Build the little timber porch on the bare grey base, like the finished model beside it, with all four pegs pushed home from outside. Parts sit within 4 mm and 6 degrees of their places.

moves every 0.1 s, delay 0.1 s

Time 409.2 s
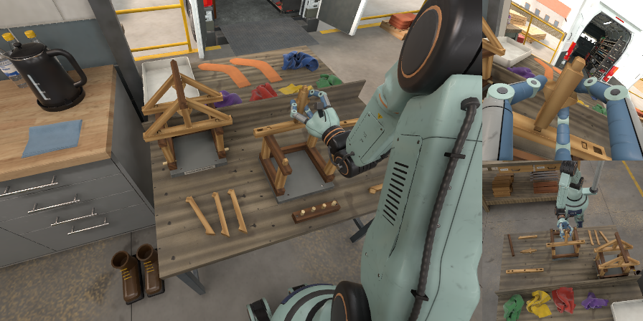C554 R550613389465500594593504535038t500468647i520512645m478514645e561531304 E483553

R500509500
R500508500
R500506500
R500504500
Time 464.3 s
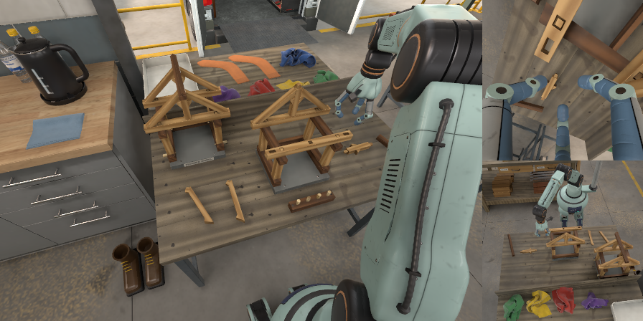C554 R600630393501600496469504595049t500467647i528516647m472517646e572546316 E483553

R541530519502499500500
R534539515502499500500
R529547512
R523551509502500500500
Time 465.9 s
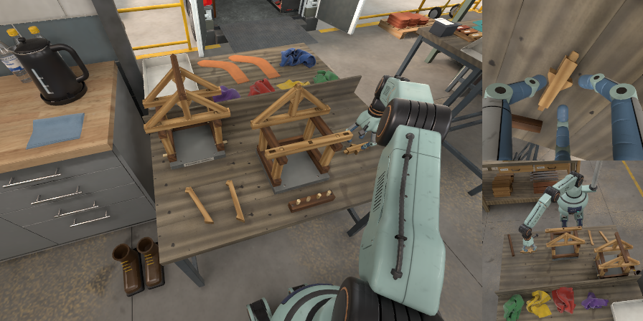C554 R624675402500600500467500594058t500463647i532518647m468519646e588584328 E483553

R500514500t500496500
R500513500
R500511500
R500509500
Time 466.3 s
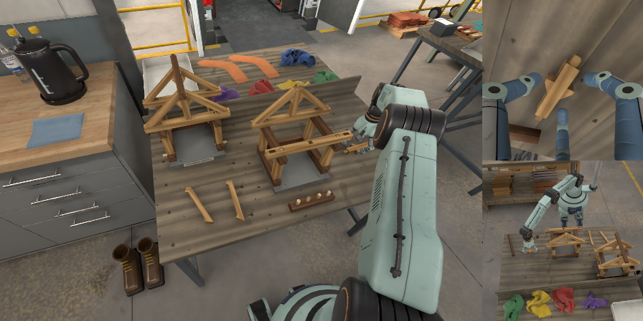C554 R624680402500600501468499595066t500459647i536520647m464521646e588587329 E483553

R500509500
R500509500
R500508501500500499500
R500505501
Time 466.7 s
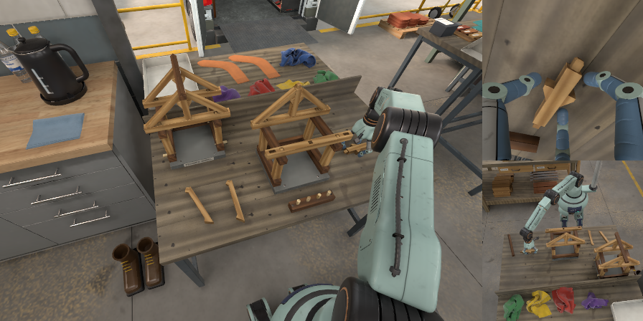C554 R624684403501600501468499595066t500459647i536520647m464521646e588590329 E483553

hold
hold
Rt500506500i495497500m505497500
Rt500512500i489494500m510494500
Rt500512500m510494500
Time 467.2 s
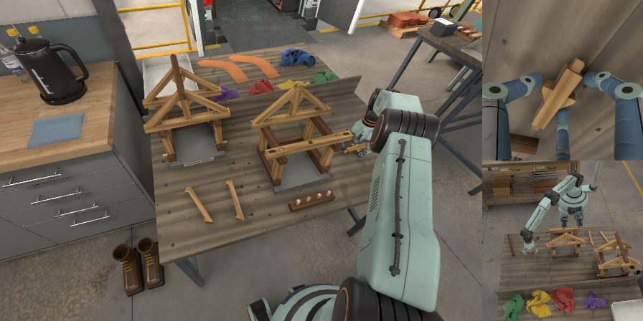C554 R624685403501600501468499595057t500464647i532518647m468518646e588590329 E483553

Rt500512500i489494500m510494500
Rt500502499i498498499m502499499
Rt500507497i493494497m506495497
Rt500512494i489490493m511491494
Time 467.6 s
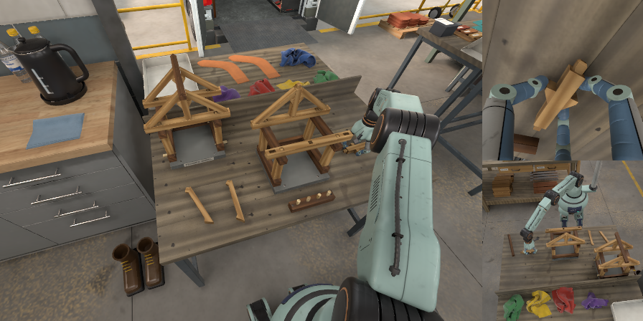C554 R624685403501600501468499595046t500469647i525516647m474517647e588590329 E483553

Rt500514495i488490494m512490495
R500498500t500516495i489490495m511489495
R500492500t500516495i494491497
R500484500t500515495i496491498m507488496
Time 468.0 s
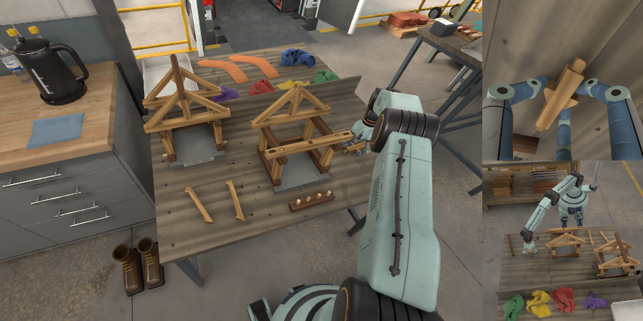C554 R624683403501600501468499595037t500469647i518513644m479516645e588589329 E483553

R500478499500500501500i498491498m507487496
R498474499500501503500
R493467499499503508500t500516495i498490498m506486496
R488460497499505515500
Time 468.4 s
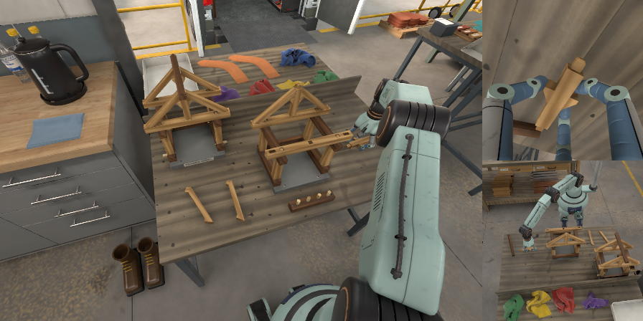C554 R622672402495600501470498595037t500468647i519513644m479515645e589582328 E483553

R484452496500507521500
R480447496501508525500t500517494i499491498m504486496
R478444497501510527500
R478443497501512528500
